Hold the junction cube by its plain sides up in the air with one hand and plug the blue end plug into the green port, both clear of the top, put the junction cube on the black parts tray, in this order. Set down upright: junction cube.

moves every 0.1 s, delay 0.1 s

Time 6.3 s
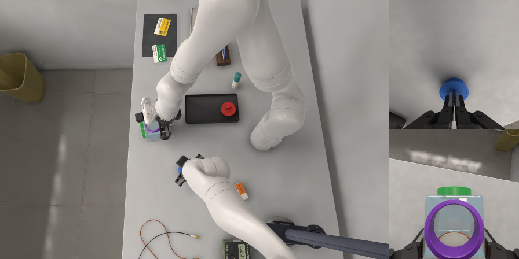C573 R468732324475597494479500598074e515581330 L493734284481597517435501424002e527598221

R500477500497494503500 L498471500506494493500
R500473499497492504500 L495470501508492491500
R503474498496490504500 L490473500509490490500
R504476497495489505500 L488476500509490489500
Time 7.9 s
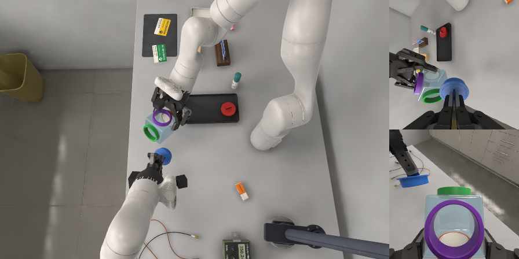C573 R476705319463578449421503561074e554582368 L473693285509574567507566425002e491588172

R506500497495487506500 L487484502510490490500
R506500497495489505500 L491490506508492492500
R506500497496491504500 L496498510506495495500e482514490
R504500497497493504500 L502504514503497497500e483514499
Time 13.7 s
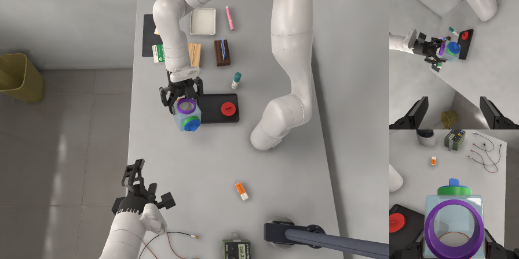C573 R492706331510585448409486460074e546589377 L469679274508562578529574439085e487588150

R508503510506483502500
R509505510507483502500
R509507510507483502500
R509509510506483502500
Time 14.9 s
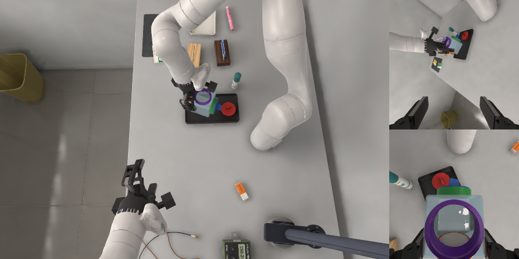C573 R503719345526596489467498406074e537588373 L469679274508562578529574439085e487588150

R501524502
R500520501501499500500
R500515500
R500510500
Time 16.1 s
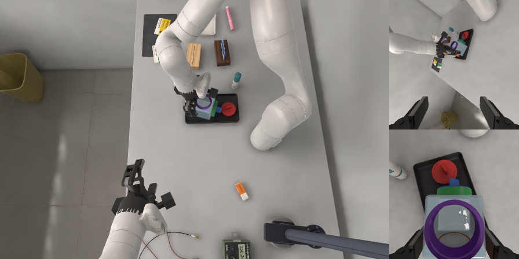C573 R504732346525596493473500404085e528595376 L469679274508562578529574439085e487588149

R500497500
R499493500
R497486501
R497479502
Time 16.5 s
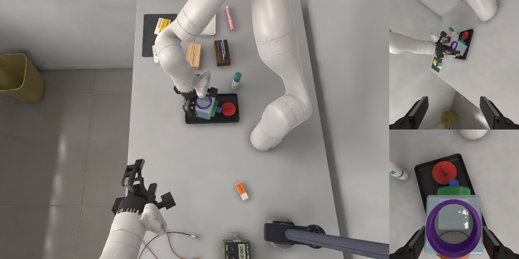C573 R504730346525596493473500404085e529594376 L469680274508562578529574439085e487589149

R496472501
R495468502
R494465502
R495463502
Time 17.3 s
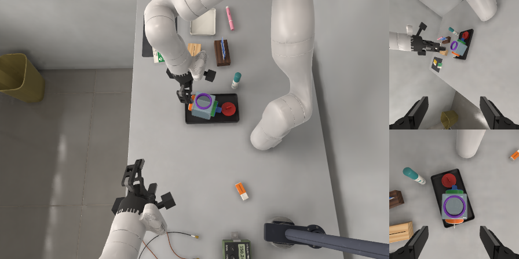C573 R500704347525597493473500404085e544583366 L469680274508561578529574439085e487589149

hold
hold
hold
hold
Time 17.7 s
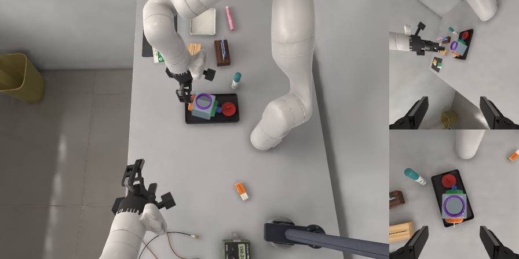C573 R500703347525596493473500404085e544582366 L469680274508562578529574439085e487589149

hold
hold
hold
hold
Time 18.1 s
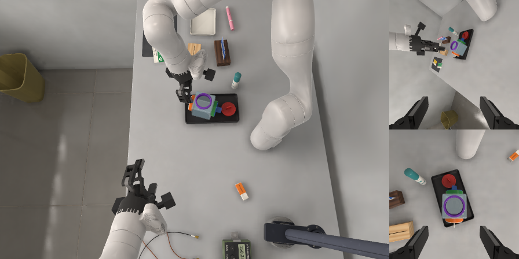C573 R500703347525596493473500404085e544582366 L469679274508562578528574439085e487588149

done
